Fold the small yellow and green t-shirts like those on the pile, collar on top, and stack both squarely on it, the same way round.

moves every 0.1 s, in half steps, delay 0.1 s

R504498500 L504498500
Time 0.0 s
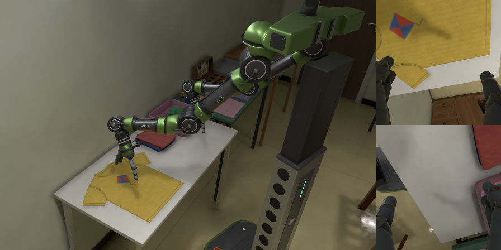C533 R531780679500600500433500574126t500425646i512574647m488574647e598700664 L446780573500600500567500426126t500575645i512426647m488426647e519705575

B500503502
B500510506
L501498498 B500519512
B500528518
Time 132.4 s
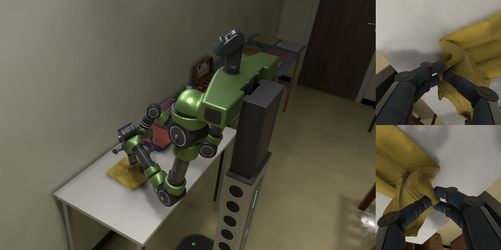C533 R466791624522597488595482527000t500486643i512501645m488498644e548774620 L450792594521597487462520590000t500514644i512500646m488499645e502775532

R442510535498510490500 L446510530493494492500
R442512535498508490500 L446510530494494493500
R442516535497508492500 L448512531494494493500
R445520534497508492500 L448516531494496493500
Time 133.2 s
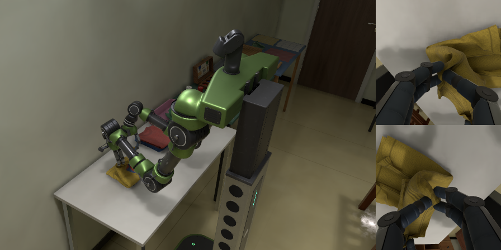C533 R447797635531593482594472518000t500486643i512501645m488498644e528766627 L432798605530593481459531586000t500513644i512500646m488499645e485768545

R457542526499506493500 L460540525495496496500
R460548523499506493500 L463546522495496496500
R466552522500506496500 L467548518497498496500
R472558518500506496500 L473552516497498496500
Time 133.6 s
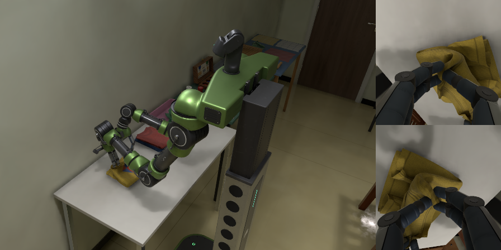C533 R439805640535592480593467515000t500486643i512501645m488498644e520761630 L425805609534592479458535584000t500513643i512500646m488499645e479765550

R477558516 L479554512
R482556511501502498500 L482552509498498499500
R487552509501502498500 L488550507498498499500
R491542505 L491540505
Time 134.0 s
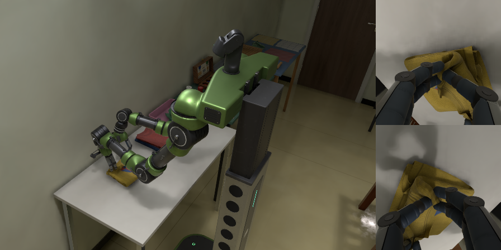C533 R435814642537591479593465513000t500486643i512501645m488498644e515757632 L421814611536591478458537583000t500513643i512500646m488499645e475762553

R496532503 L496530503
R499518502
hold
hold
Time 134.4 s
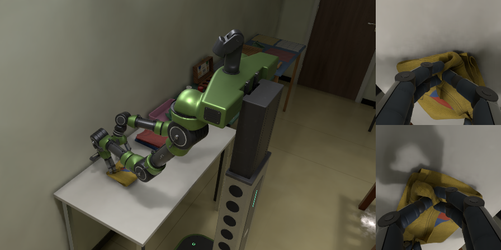C533 R434820643537590479593465512000t500486643i512501645m488498644e513755632 L420819612536591478458537583000t500513643i512500646m488499645e474761554

hold
L501500498
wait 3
R505492498 L505492498
R509482495 L509484495502500501500
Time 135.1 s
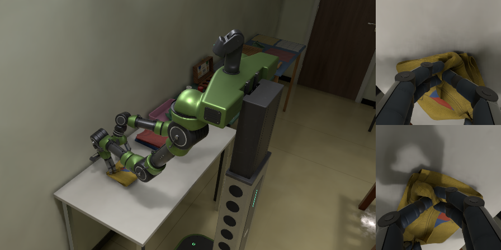C533 R434820643537591479593465512000t500486643i512501645m488498644e513755632 L420819612536591478458537583000t500513643i512500646m488499645e474761554

R515470492501498503500 L515472492
R521458488500496504500 L518462489503502504500
R528450482499496506500 L525452485503502504500
R532442479499496506500 L530444483505504504500
